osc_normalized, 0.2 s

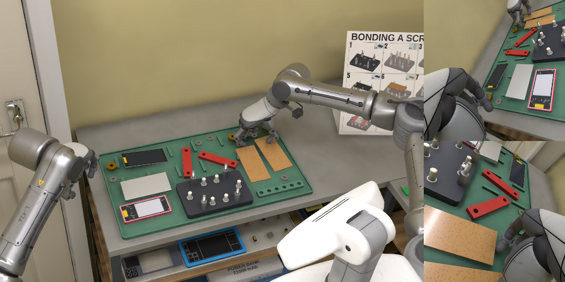R 737 -167 873, -3 -13 -99, 25 96 -14, 36, tips 13 15 126, 16 87 127, 7 47 80, -11 43 71. L 605 336 999, 0 0 -100, -71 71 0, 35, tips 14 -15 126, 16 -86 127, 7 -47 80, -11 -44 71. Base. Camera -352 408 2049, 67 -27 -69, -33 -94 5

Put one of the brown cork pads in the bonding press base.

[-0.027, 0.014, 0.044, 0.008, -0.004, 0.020, 0.31, 0.000, 0.000, 0.000, 0.000, 0.000, 0.000, 0.000, 0.000, 0.000, 0.000, 0.000, 0.000, 0.000, 0.000, 0.000, 0.000, 0.000, 0.000, 0.32, 0.000, 0.000, 0.000, 0.000, 0.000, 0.000, 0.000, 0.000, 0.000, 0.000, 0.000, 0.000, 0.000, 0.000, 0.000]
